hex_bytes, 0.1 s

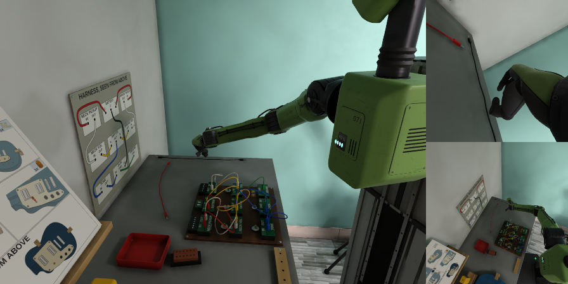R -66 573 1249, 14 86 50, -64 -31 70, 9, tips 18 30 107, 18 64 108, 7 43 74, -10 40 66. Base. Camera 1412, -1 38 92, 100 2 0

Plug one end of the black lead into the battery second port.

7757CC83188E75D857E6D800800800800800800800800800800800800800800800
